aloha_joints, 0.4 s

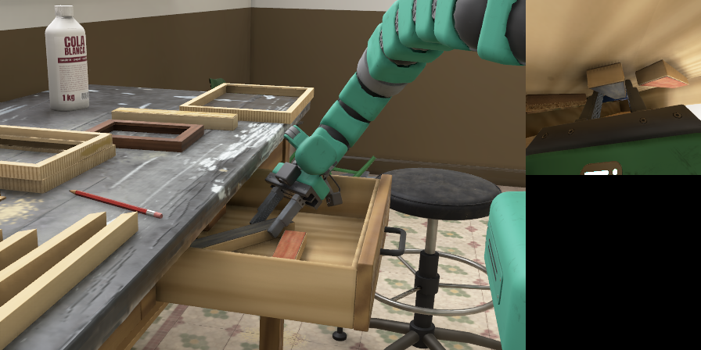R joints -71 28 25 10 36 28 -134, 370 531 20, -61 45 -65, -59 -81 0, 39. Torso joints 223. Camera -686 281 432, 93 23 -28, 24 -97 2
[-1.238, 0.486, 0.432, 0.174, 0.627, 0.497, -2.345, 0.36, 0.223]

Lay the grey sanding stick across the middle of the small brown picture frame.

[-1.233, 0.469, 0.435, 0.181, 0.566, 0.494, -2.327, 0.27, 0.223]
